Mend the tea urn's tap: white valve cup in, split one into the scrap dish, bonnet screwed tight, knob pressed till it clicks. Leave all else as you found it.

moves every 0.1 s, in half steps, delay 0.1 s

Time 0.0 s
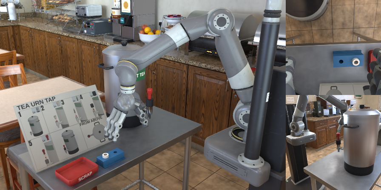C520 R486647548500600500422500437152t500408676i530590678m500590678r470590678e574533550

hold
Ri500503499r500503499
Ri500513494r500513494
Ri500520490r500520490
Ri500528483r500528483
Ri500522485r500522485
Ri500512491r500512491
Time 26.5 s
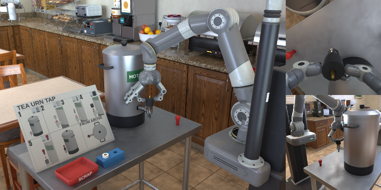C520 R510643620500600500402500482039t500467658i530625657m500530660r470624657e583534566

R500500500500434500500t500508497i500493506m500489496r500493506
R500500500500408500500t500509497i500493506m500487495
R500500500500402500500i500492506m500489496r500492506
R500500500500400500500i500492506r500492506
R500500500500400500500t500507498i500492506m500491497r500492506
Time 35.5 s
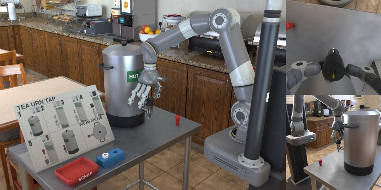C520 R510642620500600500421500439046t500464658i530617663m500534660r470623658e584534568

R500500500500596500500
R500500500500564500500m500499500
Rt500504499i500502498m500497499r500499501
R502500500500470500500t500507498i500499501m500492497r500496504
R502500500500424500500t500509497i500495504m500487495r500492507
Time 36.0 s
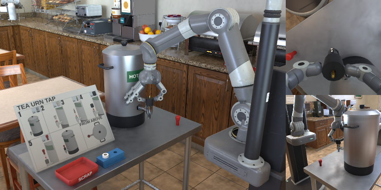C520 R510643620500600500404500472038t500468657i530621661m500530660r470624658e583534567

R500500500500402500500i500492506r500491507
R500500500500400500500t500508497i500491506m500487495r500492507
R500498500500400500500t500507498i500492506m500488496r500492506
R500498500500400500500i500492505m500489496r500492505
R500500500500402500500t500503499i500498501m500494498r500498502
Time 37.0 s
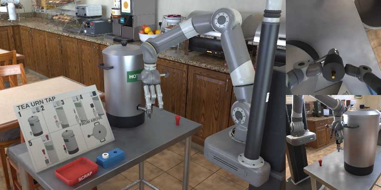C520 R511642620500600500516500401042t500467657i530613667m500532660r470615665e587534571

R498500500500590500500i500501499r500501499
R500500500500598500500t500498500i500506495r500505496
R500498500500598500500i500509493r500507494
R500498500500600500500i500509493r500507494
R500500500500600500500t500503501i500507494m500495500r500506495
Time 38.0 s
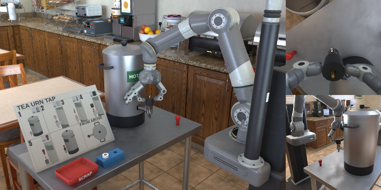C520 R510642620500600500402500480039t500468658i530624657m500530660r470624657e583534566

R500500500500418500500t500508497i500493506m500487495r500493506
R500498500500402500500t500508498i500492506r500492506
R502498500500400500500i500492506r500492506
R502498500500400500500t500507498i500492506m500489497r500492506
R500498500500400500500t500506498i500493504m500490497r500493505e505500505
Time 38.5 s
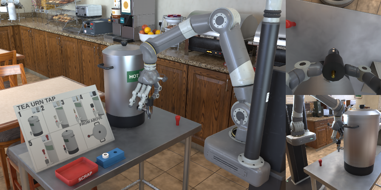C520 R510642620500600500453500412037t500470658i530612667m500529659r470613667e586534569

R500498500500402500500t500503499i500499500m500495499r500499500
R502500500500402500500t500499500i500505496m500500499r500505497
R502500500500428500500t500498500m500501500
R502500500500468500500t500497500m500503499
Rt500496500m500503500
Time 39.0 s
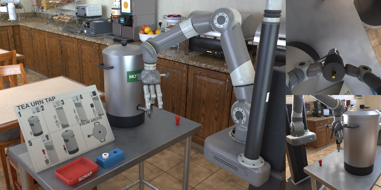C520 R511642620500600500522500403040t500468658i530614665m500531660r470615665e587534571

Ri500501500
Rt500497500i500503498r500502498
Ri500506496m500501500r500505495
R500500500500528500500i500507495r500507494
R500500500500568500500i500506495r500507494
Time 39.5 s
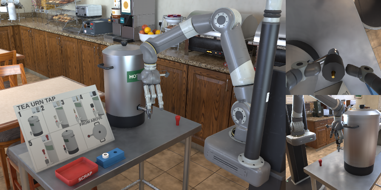C520 R511642620500600500514500401046t500464658i530621661m500534660r470619661e587534570

R498500500500592500500i500503497r500505496
R500498500500598500500t500499500i500503497
R500498500500600500500i500505496
R500500500500600500500r500501499
R500500500500598500500t500504500i500503497m500496500
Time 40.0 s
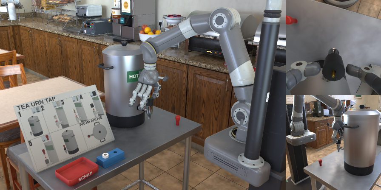C520 R510642620500600500429500430047t500463658i530624658m500534660r470624657e584534568

R500500500500598500500
R502500500500586500500m500496500
R502500500500548500500m500500501
R500500500500500500500t500504499i500498502m500496499r500498502
R500500500500450500500t500507498i500493506m500490496r500493506
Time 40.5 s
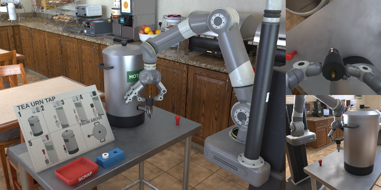C520 R510642620500600500402500478040t500468658i530624657m500531660r470624657e583534566

R500500500500414500500t500509497m500486494r500493506
R500500502500400500500i500492506m500488495r500492506
R500500502500400500500i500492506m500489496r500492506
R500498500500402500500i500492506m500490497r500492506
R502498500500402500500t500505499m500492498
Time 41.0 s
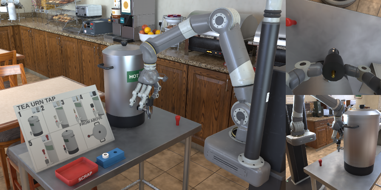C520 R510642620500600500456500410035t500470657i530613666m500529659r470613666e585534569

R500500500500400500500t500502499i500501499m500497499r500501499
R500500500500404500500t500499500i500505496m500500499r500505496
R502500500500436500500t500498500m500501500
Rt500496500m500503499
R500500500500530500500t500496501m500503500
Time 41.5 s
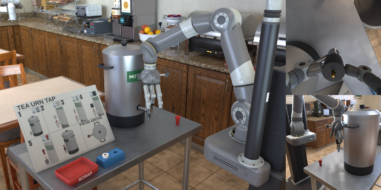C520 R511642620500600500521500402040t500468657i530615664m500531659r470616664e587534571

R500500500500576500500t500496501m500503500
R500500500500596500500t500498500i500503498r500503498
R500500500500600500500t500498500i500506496r500506496
R500498500500600500500i500507495m500501501r500507495
R500498500500598500500i500505496r500505496
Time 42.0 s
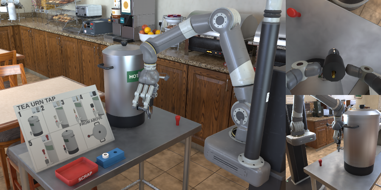C520 R510642620500600500440500420046t500464658i530622660m500533659r470622660e585534568

R500500500500598500500t500503500i500503497m500496501r500503497
R500500500500600500500m500495500
R500500500500580500500m500495500
R500500500500538500500t500506500m500495500
R500500500500490500500t500503499i500502498m500496498r500502498
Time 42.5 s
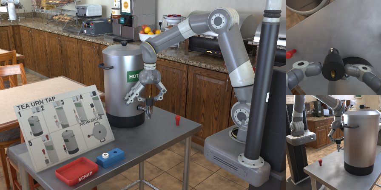C520 R510642620500600500402500482039t500467658i530621660m500529660r470622660e583534566

R502500500500442500500t500506498i500499500m500490496r500499501
R502500502500410500500t500509496i500496504m500484493r500495504
R500500502500400500500i500494505m500485493r500492506
R500498502500400500500t500509497i500494504m500485494r500491506
R502498502500400502500i500494505m500486494r500492506
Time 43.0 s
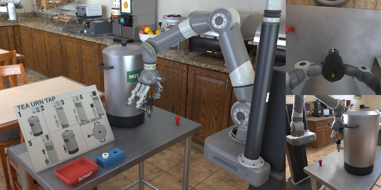C520 R510642620500600500443500418035t500470657i530614666m500528659r470613666e585534568

R500498500500402500500t500508497i500494504m500487495r500492505
R500498500500402500500t500507497i500493504r500492505
R500500500500408500500i500494504m500488496r500495503
R500498500500442500500t500506498i500494503m500489496r500495503
R500496500i500495503r500495503
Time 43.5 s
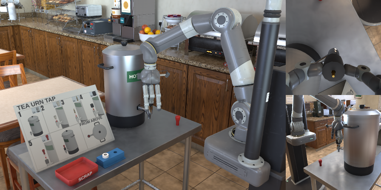C520 R510642620500600500521500402035t500470657i530605672m500528660r470604672e587534571

Rm500489496r500496502
Ri500496502
Ri500498501m500490496r500499500
Rr500498501
R500496500i500498501r500497501
R500476500t500505498r500497501
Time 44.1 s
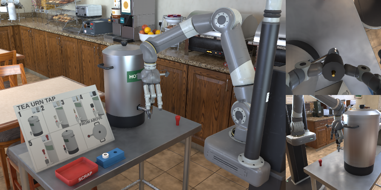C520 R510641620500600500521500402035t500470658i530599675m500528660r470598675e587534571

R500454500
R500440500r500498501
R502440502
R514450510
R529466518
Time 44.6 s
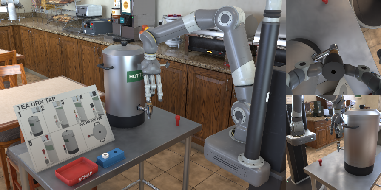C520 R512627621499600500521501402035t500470658i530598675m500528660r470595676e590532567

R545498527498502498500
R554530536
R553564538500502500500
R546584533500502500500
R537594530500504500500
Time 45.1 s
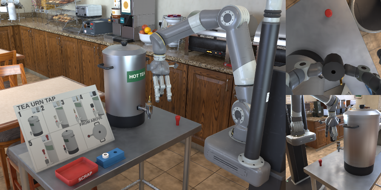C520 R525638630500600499520499402035t500470658i530598675m500528660r470595676e593532569

R529598532
R523600531500502500500
R519600529
R514600524502502500500
R509596519502502500500
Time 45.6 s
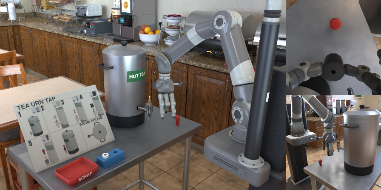C520 R531666638501600499518499402035t500470658i530598676m500528660r470595676e589539583

R504580510
R501560504502502500500
R502540500
R500524500t500504498m500492497e489508506
R500514500t500501499m500497499e492504501
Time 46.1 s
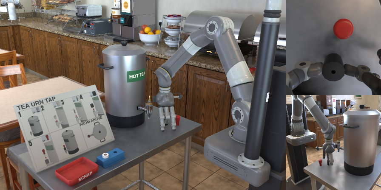C520 R532681640501600499517499401035t500470657i530598676m500528660r470595676e585545590

Rt500499500m500501500e496502501
R500500500t500498500m500502500
Rt500497500m500503500
Rt500495501m500504500
Rt500494503i500513492m500507504r500514492
Ri500516490r500520488
